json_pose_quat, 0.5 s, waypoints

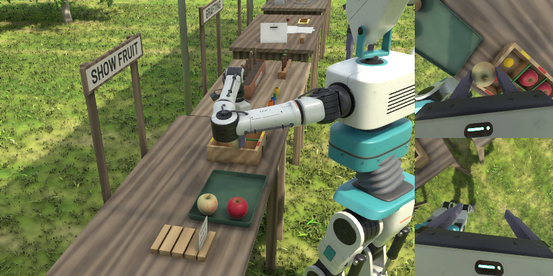R 377 -341 326, 0 0 -100, 0 -100 0, 128. L 402 311 121, 0 0 -100, 100 -9 0, 65. Base. Camera -846 1275 926, 74 -50 -45, -57 -82 -4
{"right": {"position": [0.377, -0.341, 0.326], "rotation": [0.000, 1.000, 0.000, 0.000], "gripper": 0.128}, "left": {"position": [0.402, 0.311, 0.121], "rotation": [0.001, -0.737, -0.676, 0.001], "gripper": 0.065}, "base": [0.000, 0.000, 0.000]}

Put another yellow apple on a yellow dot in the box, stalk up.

{"left": {"position": [0.493, 0.169, 0.115], "rotation": [0.000, -0.728, -0.685, 0.000], "gripper": 0.061}}
